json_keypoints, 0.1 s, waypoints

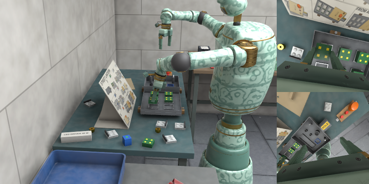R 419 -399 308, 1 0 -100, -50 -87 -1, 110. L 479 65 112, 25 0 -97, -2 -100 -1, 49. Base. Camera 434 1593 792, 8 -92 -39, -100 -9 0
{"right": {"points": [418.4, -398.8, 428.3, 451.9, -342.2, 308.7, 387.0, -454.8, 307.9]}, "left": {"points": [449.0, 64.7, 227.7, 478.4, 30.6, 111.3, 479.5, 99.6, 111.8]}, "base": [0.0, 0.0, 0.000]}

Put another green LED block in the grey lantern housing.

{"right": {"points": [418.6, -398.6, 428.6, 452.1, -342.2, 308.9, 387.4, -454.9, 308.3]}, "left": {"points": [445.5, 54.9, 214.7, 474.5, 23.7, 98.7, 477.2, 82.7, 98.5]}, "base": [0.1, 0.0, 0.000]}
